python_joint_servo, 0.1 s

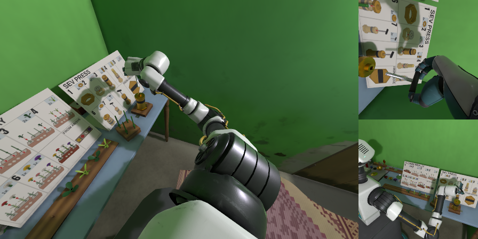R joints 22 49 112 33 -60 -43, 582 -456 269, 58 -60 -55, 74 68 3, 45, tips 16 18 124, 24 85 126, 6 72 125, -10 43 56, -22 42 51. Torso joints 305. Base. Head -56 47. Camera 75 -54 624, 33 -57 -75, -83 -56 7
arm.servo_j([0.382, 0.859, 1.949, 0.570, -1.050, -0.751])
arm.gripper.move(0.045)
arm.move_thumb(0.016, 0.018, 0.124)
arm.move_index(0.024, 0.085, 0.126)
arm.move_middle(0.006, 0.072, 0.125)
arm.move_ring(-0.010, 0.043, 0.056)
arm.move_little(-0.022, 0.042, 0.051)
torso.move(0.305)
base.move(0.000, 0.000, 0.000)
head.move(-0.979, 0.821)

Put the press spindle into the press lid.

arm.servo_j([0.271, 0.955, 1.919, 0.743, -0.845, -0.841])
arm.gripper.move(0.031)
arm.move_thumb(0.018, 0.036, 0.121)
arm.move_index(0.022, 0.066, 0.123)
arm.move_middle(0.007, 0.073, 0.125)
arm.move_little(-0.021, 0.041, 0.051)
